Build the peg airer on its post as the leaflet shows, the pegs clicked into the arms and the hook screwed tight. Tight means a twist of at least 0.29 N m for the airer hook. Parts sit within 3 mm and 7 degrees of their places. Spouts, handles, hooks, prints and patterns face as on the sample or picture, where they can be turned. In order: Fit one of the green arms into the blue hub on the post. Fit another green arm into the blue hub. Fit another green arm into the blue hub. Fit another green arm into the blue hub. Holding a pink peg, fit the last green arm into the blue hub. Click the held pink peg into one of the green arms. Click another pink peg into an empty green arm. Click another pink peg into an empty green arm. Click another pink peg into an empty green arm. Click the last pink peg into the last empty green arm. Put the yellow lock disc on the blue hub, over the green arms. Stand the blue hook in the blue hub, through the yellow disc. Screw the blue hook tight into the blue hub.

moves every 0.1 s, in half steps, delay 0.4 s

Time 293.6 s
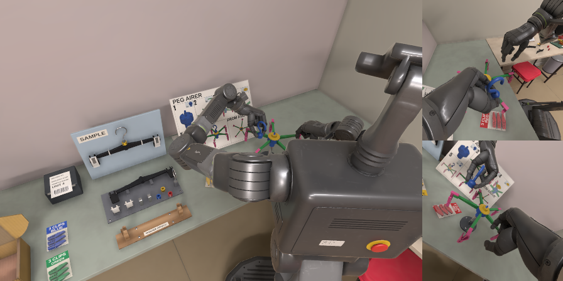C543 R599678440493598519445480581020t515523624i515571626m507544574r490540566l478539560e675675378 L558674451527580447413498451010t515471624i515438625m507455562r490457556l478459551e483653400

L522514510501472498500
L506510501500484500500
hold
L501500498502498501500
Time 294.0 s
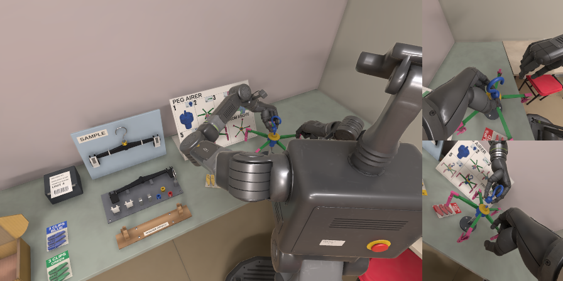C543 R599678440493598519445480581020t515523624i515571626m507544574r490540566l478539560e675675378 L574676461539581456427497432010t515471624i515438625m507455562r490457556l478459551e492654405

hold
hold
hold
hold
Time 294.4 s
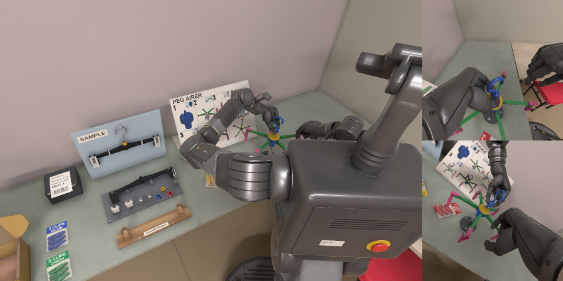C543 R599678440493598519445480581020t515523624i515571626m507544574r490540566l478539560e675675378 L576678462543581460434497425010t515471624i515438625m507455562r490457556l478459551e492656404

hold
L496498495
hold
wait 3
L498502499501500498500
